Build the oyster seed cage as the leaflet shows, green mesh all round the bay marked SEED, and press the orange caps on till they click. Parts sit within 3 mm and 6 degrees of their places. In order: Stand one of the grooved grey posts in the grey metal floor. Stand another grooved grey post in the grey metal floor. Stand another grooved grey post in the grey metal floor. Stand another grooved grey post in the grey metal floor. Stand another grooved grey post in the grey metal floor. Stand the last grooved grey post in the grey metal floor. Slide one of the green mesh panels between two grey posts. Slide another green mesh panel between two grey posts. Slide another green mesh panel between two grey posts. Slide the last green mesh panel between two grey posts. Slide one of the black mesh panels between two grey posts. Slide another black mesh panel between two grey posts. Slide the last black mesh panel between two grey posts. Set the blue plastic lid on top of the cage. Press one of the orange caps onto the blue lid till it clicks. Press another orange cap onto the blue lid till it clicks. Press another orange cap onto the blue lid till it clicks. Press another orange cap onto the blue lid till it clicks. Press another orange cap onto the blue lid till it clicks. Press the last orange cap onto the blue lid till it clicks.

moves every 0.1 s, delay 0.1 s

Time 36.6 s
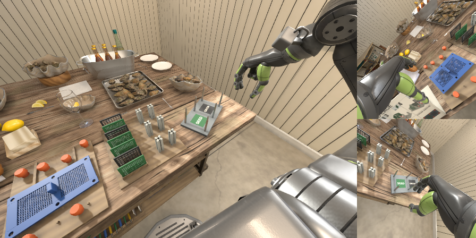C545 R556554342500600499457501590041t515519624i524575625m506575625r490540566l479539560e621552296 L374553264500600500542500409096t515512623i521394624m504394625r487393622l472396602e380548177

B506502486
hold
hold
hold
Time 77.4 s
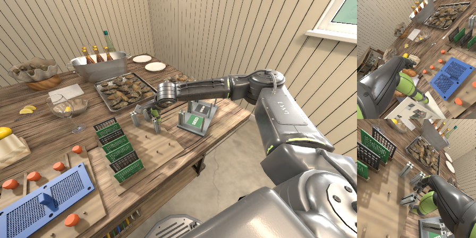C545 R474609362500600500439500579038t515521624i524574625m506573625r490540566l479539559e565549338 L374553264500600500542500409096t515512623i521394624m504394625r487393622l472396602e379548180

R501510499t500504500i500496500m500495500e499505500
Rt500504500i500496500m500495500
R502499500t500504500i500496500m500495500
R502499500t500504500i500496500m500495500
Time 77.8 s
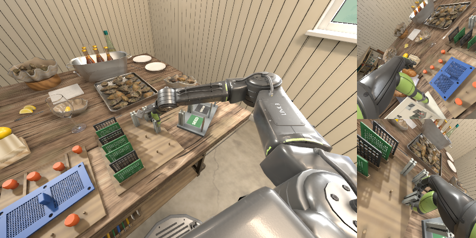C545 R474613361500600500439500579027t515526624i524569625m506567625r490540566l479539559e565551338 L374553264500600500542500409096t515512623i521394624m504394625r487393622l472396602e379548180

Rt500504500i500496500m500495500
Rt500499500i500496500m500500499
Rt500504499i500499500m500498499
R501498499t501512497i499497499m499494498r500501498l500501499
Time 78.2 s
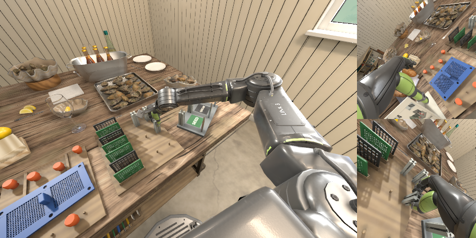C545 R474613362500600500439500579024t515526625i524565625m507565625r490540566l479539559e565551338 L374553264500600500542500409096t515512623i521394624m504394625r487393622l472396602e379548180

R501491499t502520494i499494498m499491497r500500497l500500497
R501482500t502521493i499491497m499490496l501500497
R502472500t501520494i499490497m500489496r500500497l501500497
R502463499t501519494r500500497l501501497
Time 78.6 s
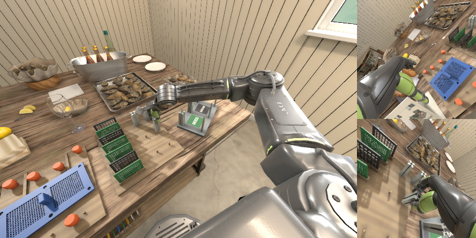C545 R474608362500600500439500579020t516529624i524566625m506564625r490540563l479539557e565549338 L374553264500600500542500409096t515512623i521394624m504394625r487393622l472396602e379548180

R501455499e502476498
R502450500r500500497l500500498
R504452501500501500500r500500497l500500498
R507458502500503500500
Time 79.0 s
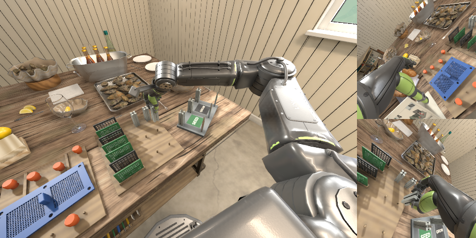C545 R475588362500600500439500579020t516529624i524565625m507564626r491540560l479540554e566540337 L374553264500600500542500409096t515512623i521394624m504394625r487393622l472396602e379548180

R515469508500506500500
R525480514500509500500r499501498l500501499
R536490519499512500500e522495493
R543496523499515500500
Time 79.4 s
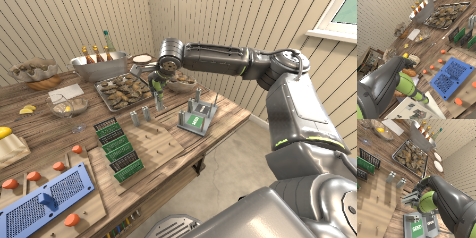C545 R485577368500600500450500587020t516529624i524565625m507564626r490541557l479541552e573534335 L374553264500600500542500409096t515512623i521394624m504394625r487393622l472396602e379548180

R546499525500517500500
R546500526500517500500r500502499l500501499
R546500526500516500500
R545499525500516500500e519501491
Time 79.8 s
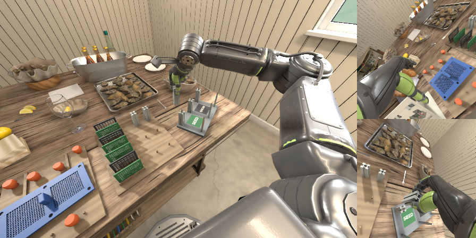C545 R502577378500600499470501596020t516529624i524565625m507564626r490542556l478541551e581536332 L374553264500600500542500409096t515512623i521394624m504394625r487393622l472396602e379548180

R545498525500517500500
R545498525500517500500
R546499525500517500500
R546499525500517500500
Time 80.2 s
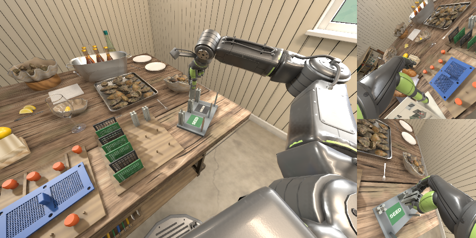C545 R521577389499600499496501600020t516529624i524565625m507564626r490542556l478542551e589537328 L374553264500600500542500409096t515512623i521394624m504394625r487393622l472396602e379548180

R545499525500517499500e508500495
R545499525500517499500e505499497
R544499525500516500500e503499498
R542500523500515500500
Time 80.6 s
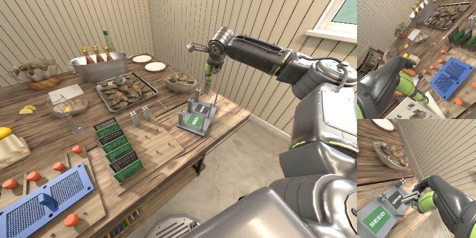C545 R541577401499600498522502598020t516529624i524565625m507564626r490542556l478542551e592538326 L374553264500600500542500409096t515512623i521394624m504394625r487393622l472396602e379548180

R539501521500514500500
R533503518500513500500
R524506513501509499500
R515508508501505499500
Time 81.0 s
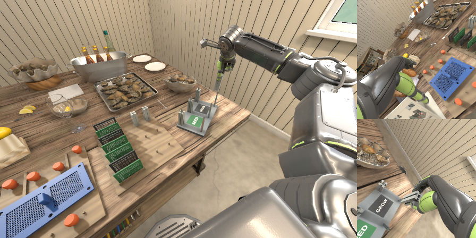C545 R557578410499600498541503591020t516529624i524565625m507564626r490542556l478542551e592539326 L374553264500600500542500409096t515512623i521394624m504394625r487393622l472396602e379548180

R507505503500503500500
hold
R500499499
hold
R500499500
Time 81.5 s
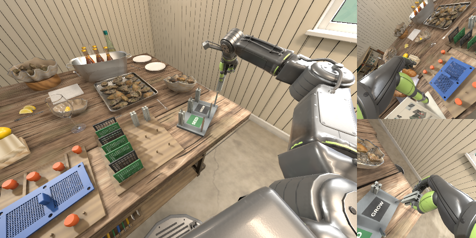C545 R560581411499600498544502590020t516529624i524565625m507564626r490542556l478542551e592540327 L374553264500600500542500409096t515512623i521394624m504394625r487393622l472396602e379548180

R499503502501499498500
R497507504501498496500
R497511504501498497500
R499513502
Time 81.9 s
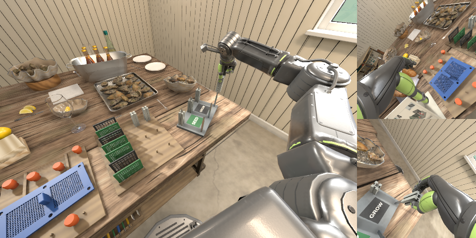C545 R559583413503600499543500590020t516529624i524565625m507564626r490542556l478542551e591540327 L374553264500600500542500409096t515512623i521394624m504394625r487393622l472396602e379548180

R500516499
R501518499
R500521499e500504501
R500526499t500519494
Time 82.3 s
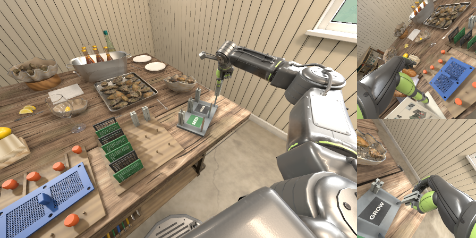C545 R559591413503600499542499591020t516529624i524565625m507564626r490542556l478542551e591543328 L374553264500600500542500409096t515512623i521394624m504394625r487393622l472396602e379548180

R499529500
R500531500
R500528499
R499523499
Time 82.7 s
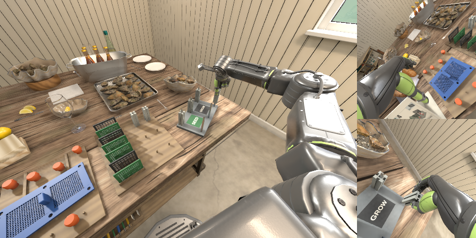C545 R559605413503600499543499591020t514529624i524565625m507564626r490542556l478542551e590547328 L374553264500600500542500409096t515512623i521394624m504394625r487393622l472396602e379548180

R499516499
R499511499
R499505499
hold
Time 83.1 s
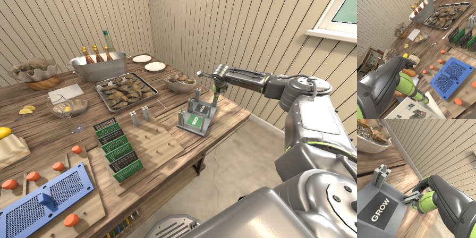C545 R559612413503600499543499591020t514529624i524565625m507564626r490542556l478542551e590550329 L374553264500600500542500409096t515512623i521394624m504394625r487393622l472396602e379548180

hold
R499498499t502514496i499493498m499491496
R499497500t501505499i500498499m500497499
R499495500t500499500i500501500m500501500
R499493499t500497500i500503500m500503500
R500487499t500495500i500505500m500505500
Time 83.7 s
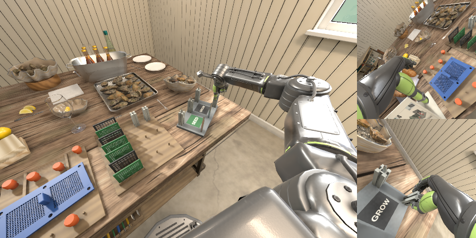C545 R558611413503600499543499591024t514527624i524566625m506566626r490542556l478542551e590550329 L374553264500600500542500409096t515512623i521394624m504394625r487393622l472396602e379548180

R500479499t501490500i500511500m500511499r500500503l500498504
R499468498t501492500i500508500r500499504l500499503e501487499
R497461497500499500500t501495500i500504500m500505499r500500505l501498506e500484500
R488466494500496500500r500500504
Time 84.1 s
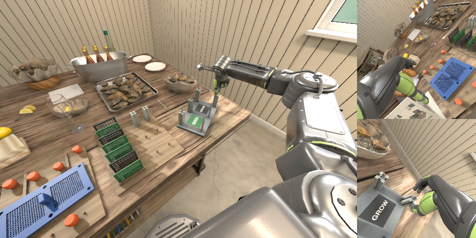C545 R557599413503600499542499591042t515519624i524576625m506576625r490542560l478540554e591545328 L374553264500600500542500409096t515512623i521394624m504394625r487393622l472396602e379548180

R477476491500493500500m500499500r500500504l500500503
R465487488500490500500r500500502l500500502
R456494484499488500500r500500502l500500502
R452498483499487500500e488496506
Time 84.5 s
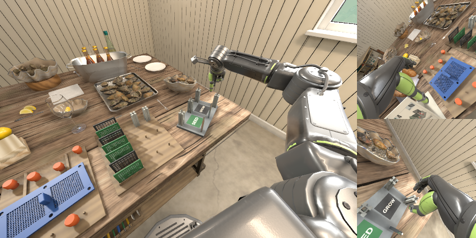C545 R546592409503600500531499595042t515518624i524575625m506575625r490542563l478540558e589543328 L374553264500600500542500409096t515512623i521394624m504394625r487393622l472396602e379548180

R451499483500487501500r500499501e486495507
R451499482500486501500r500499501e484497508
R451499482500486501500e483498508
R451500482500486500500r500499501e481499508
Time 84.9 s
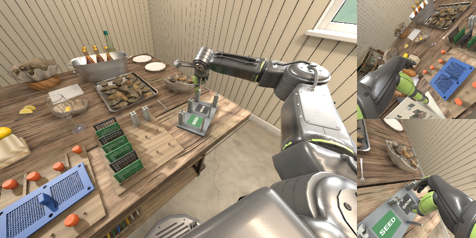C545 R524592401502600500510500599042t515518624i524575625m506575625r490541565l478539559e584541331 L374553264500600500542500409096t515512623i521394624m504394625r487393622l472396602e379548180

R451499482500486500500e479498508
R451499482499487501500e477498508
R451499482500487501500e475499508
R452500483500486501500e475500507
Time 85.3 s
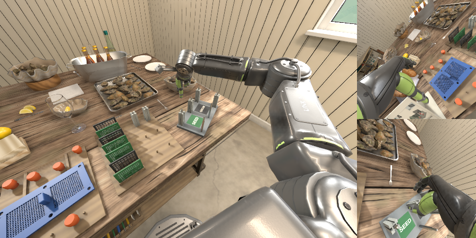C545 R502592393502600500490500599042t515518624i524575625m506575625r490540566l478539559e574541335 L374553264500600500542500409096t515512623i521394624m504394625r487393622l472396602e379548180

R452499483500486501500e471499507
R452498482500487501500e470500506
R452499482500487500500e468501505
R452499482500486500500e468499503
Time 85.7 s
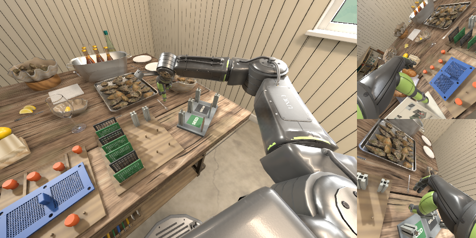C545 R480592386501600500470500595042t515518624i524575625m506575625r490540566l478539559e562540338 L374553264500600500542500409096t515512623i521394624m504394625r487393622l472396602e379548180

R452499482500486501500
R454500483500487501500
R456501484500488501500
R459504485500488501500
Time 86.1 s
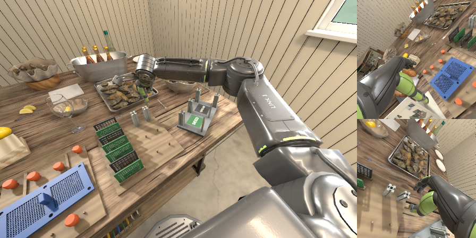C545 R459592378501600500451500587042t515518624i524575625m506575625r490540566l478539559e547541339 L374553264500600500542500409096t515512623i521394624m504394625r487393622l472396602e379548180

R465509487500490501500e472505497
R476511491500493501500
R488512495500496500500
R496508497
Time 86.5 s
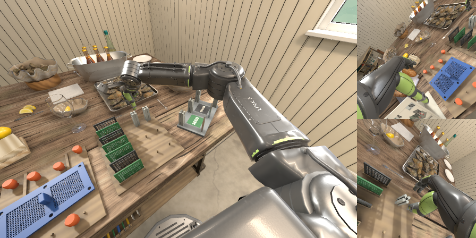C545 R445596373500600500439500580042t515518624i524575625m506575625r490540566l478539559e536543338 L374553264500600500542500409096t515512623i521394624m504394625r487393622l472396602e380548180

hold
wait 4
R502499500
hold
R502498500
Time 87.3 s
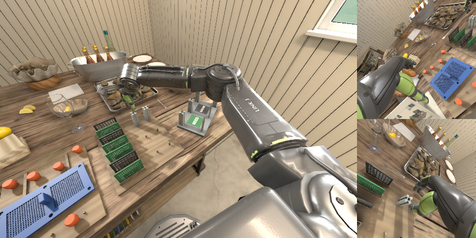C545 R445598373500600500439500579042t515518624i524575625m506575625r490540566l478539559e534545338 L374553264500600500542500409096t515512623i521394624m504394625r487393622l472396602e379548180

hold
hold
R501508500
R500518500
R500524499
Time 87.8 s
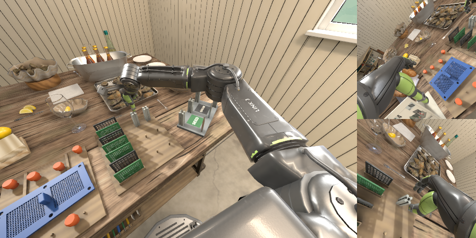C545 R445599373500600500439500579042t515518624i524575625m506575625r490540566l478539559e534545338 L374553264500600500542500409096t515512623i521394624m504394625r487393622l472396602e379548180

R500525499t500505500i500496500m500495500
R501523499
R501519500i500496500m500495500
R501510500t500504500i500496500m500495500
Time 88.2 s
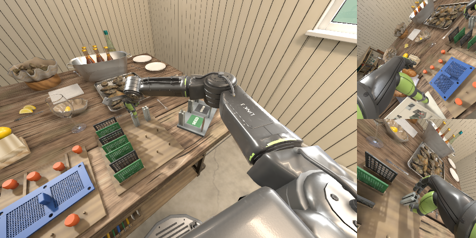C545 R444610373501600500439501579036t515522624i524573625m506572625r490540566l478539559e534551338 L374553264500600500542500409096t515512623i521394624m504394625r487393622l472396602e379548180

R501502499t500504500i500496500m500495500
Ri500496500m500495500
Rt500504500i500496500m500495500
Rt500504500i500496500m500495500
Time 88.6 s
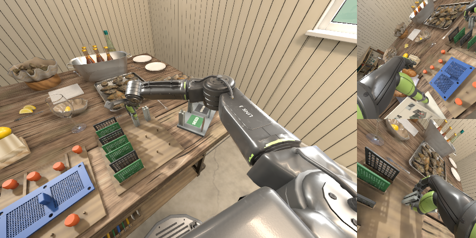C545 R444613373500600500439500579026t515526624i524568625m506566625r490540566l478539559e533553337 L374553264500600500542500409096t515512623i521394624m504394625r487393622l472396602e379548180

Rt500501500i500496500m499500500
Ri500501500m500499500
R501498500t500508498i499498499m500496498r500500499
R501491500t501516496i499494498m500492497r500500497l500500498e499491500
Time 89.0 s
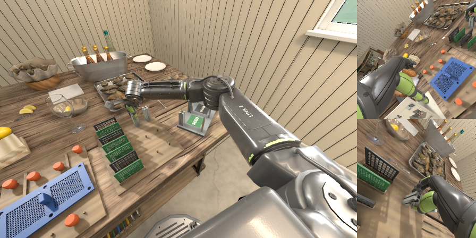C545 R444613373500600500439500579024t515526625i524565625m506565626r490540566l478539559e533553337 L374553264500600500542500409096t515512623i521394624m504394625r487393622l472396602e379548180

R501481499t502521494i499490498m499489496l501500497e501488500
R501470499i499491498r500500497e502487500
R502463499i499490497r500500497l501501498e501483500
R502454499l501501498e501478499
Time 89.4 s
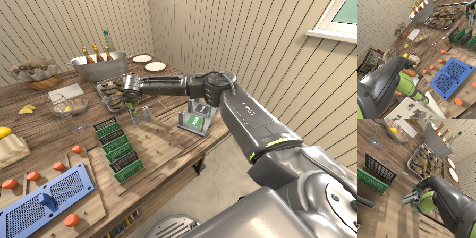C545 R444606373500600500439500579021t515529624i524565625m506564625r490540563l479539557e534549338 L374553264500600500542500409096t515512623i521394624m504394625r487393622l472396602e379548180

R502449499m500490496r500500497l500500498e499475498
R505452500t501520494l500500498e503477497
R509457501500499500500r500501497l500500498e506480498
R520470502500497500500e517487501
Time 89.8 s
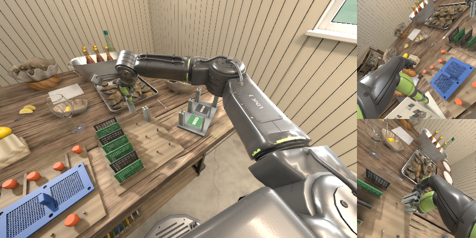C545 R445586373500600500439500579020t515528624i524564625m506563625r490540560l479540554e535539337 L374553264500600500542500409096t515512623i521394624m504394625r487393622l472396602e379548180

R531482504500496500500i499492498r500501498l500501498e529494503
R543493506499495500500e541500503
R550497506499493500500r499501498
R553499506500493500500
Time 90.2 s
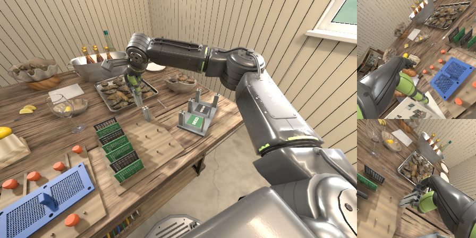C545 R457577375500600500434500575020t515529624i524565625m506563625r490541557l478541552e547535338 L374553264500600500542500409096t515512623i521394624m504394625r487393622l472396602e379548180

R553499506500493500500
R553499507499493499500
R553500507499493499500e543505490
R552500506499493500500e543506487
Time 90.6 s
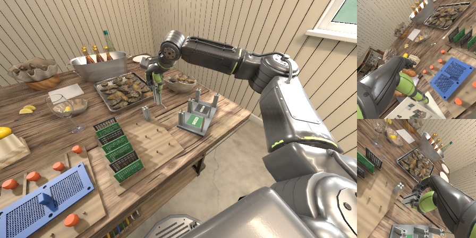C545 R480577378500600500427500568020t515529624i524565625m506563625r490542556l478541552e569539336 L374553264500600500542500409096t515512623i521394624m504394625r487393622l472396602e379548180

R553499506500493500500e539506486
R553499507499493499500
R553499507499493499500
R553500506500493500500
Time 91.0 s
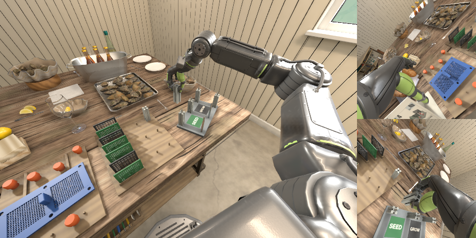C545 R503577381501600500420501560020t515529624i524565625m506563625r490542556l478541552e586542330 L374553264500600500542500409096t515512623i521394624m504394625r487393622l472396602e379548180

R553499506500493500500
R551499506499493499500
R549500506499494499500
R545502505500494500500
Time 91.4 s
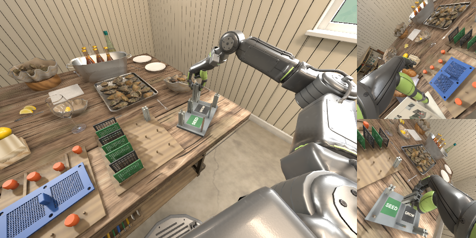C545 R525577384501600500414501551020t515529624i524565625m506563625r490542556l478541552e598545323 L374553264500600500542500409096t515512623i521394624m504394625r487393622l472396602e379548180

R540504505500494500500
R530507503500496499500
R518508502500498499500
R509506501
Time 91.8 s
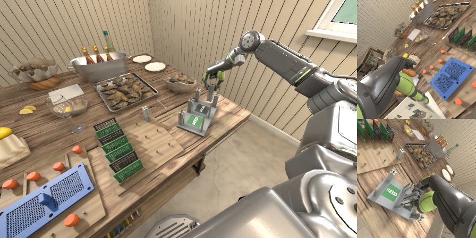C545 R542579386501600500410501544020t515529624i524565625m506563625r490542556l478541552e604547318 L374553264500600500542500409096t515512623i521394624m504394625r487393622l472396602e379548180

hold
hold
hold
hold
hold
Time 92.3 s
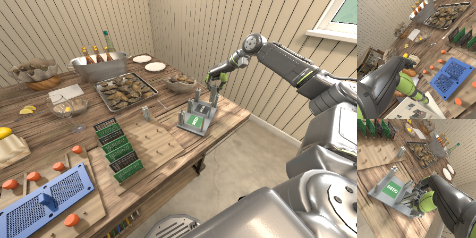C545 R545581387501600500410501543020t515529624i524565625m506563625r490542556l478541552e605548317 L374553264500600500542500409096t515512623i521394624m504394625r487393622l472396602e379548180

R498499499
hold
hold
hold
R502503498501500501500
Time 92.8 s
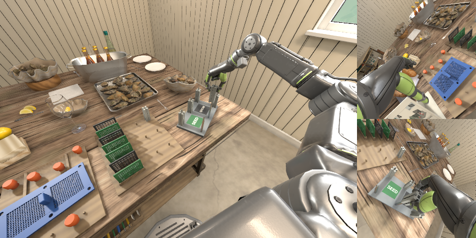C545 R544581387501600500410501543020t515529624i524565625m506563625r490542556l478541552e605548317 L374553264500600500542500409096t515512623i521394624m504394625r487393622l472396602e379548180

R504508497i498491497r500501500l500501499
R503512498501500501500
R501515499e503501496
R500516500e501500498
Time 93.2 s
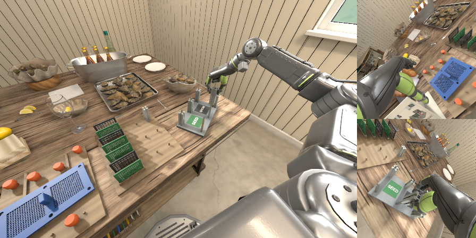C545 R545584386500600501410500543020t515529624i523564625m506563625r490542556l478542551e606549316 L374553264500600500542500409096t515512623i521394624m504394625r487393622l472396602e379548180

R500517500
R500522499
R500527499
R500530499
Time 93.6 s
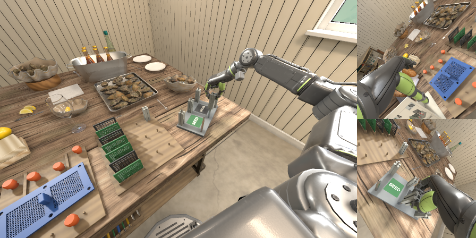C545 R545593386500600501410500543020t515529624i523565625m506563625r490543556l478542551e607550315 L374553264500600500542500409096t515512623i521394624m504394625r487393622l472396602e379548180

R500530499
R499526498
R499520498
R499514498
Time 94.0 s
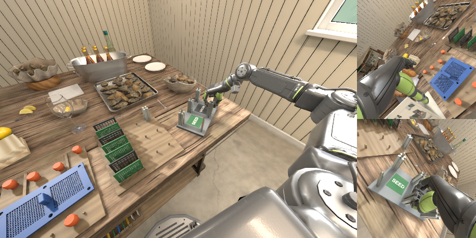C545 R545606386500600501410500544020t514529624i523564625m506563625r490543556l478542551e607553315 L374553264500600500542500409096t515512623i521394624m504394625r487393622l472396602e379548180

R499510498
R499505498
hold
hold
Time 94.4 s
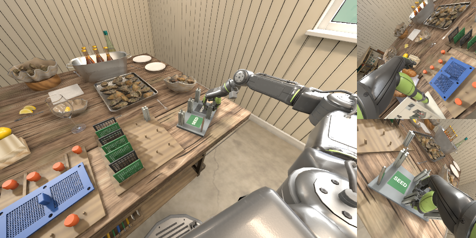C545 R545611386500600501410500544020t514529624i523564625m506563625r490543556l478542551e607554315 L374553264500600500542500409096t515512623i521394624m504394625r487393622l472396602e379548180

Rt502515495i500494498m500493497
R499497499t501505499i500498499m500497499
R499496499t500499500i500501500m500501500
R499494498t500497500i500503500m500503500
R499486498t500495500i500505500m500505500
